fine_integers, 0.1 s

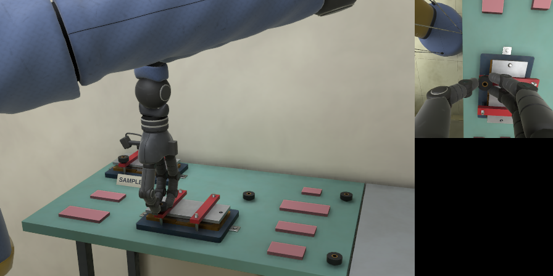R 556 6 875, 0 0 -100, 88 47 0, 19, tips 0 -22 176, 15 19 178, -15 20 178. Base. Camera -56 -875 1376, 62 72 -31, 75 -66 -2
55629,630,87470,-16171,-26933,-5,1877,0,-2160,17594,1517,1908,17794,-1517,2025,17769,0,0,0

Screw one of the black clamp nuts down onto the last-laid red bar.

55564,656,87460,-15812,-27129,-10,434,0,-1461,17395,1517,1408,17594,-1517,1524,17619,-3,0,2
